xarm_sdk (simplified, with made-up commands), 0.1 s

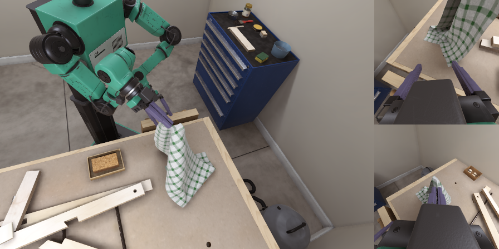R 505 -222 382, 82 -1 -58, 0 -100 0, 2. L 411 -52 129, 73 -24 -64, -31 -95 0, 80. Camera 630 -544 897, -11 56 -82, 91 39 14
right.set_servo_cartesian([505.0, -222.0, 381.7, 179.6, -54.7, 0.1])
right.set_gripper_position(22)
left.set_servo_cartesian([411.4, -51.8, 128.6, -179.9, -49.9, -18.2])
left.set_gripper_position(850)

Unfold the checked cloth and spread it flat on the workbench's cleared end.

right.set_servo_cartesian([504.9, -222.3, 381.8, 179.7, -54.7, 0.1])
right.set_gripper_position(0)
left.set_servo_cartesian([415.1, -56.5, 124.9, -179.0, -49.2, -22.6])
left.set_gripper_position(807)
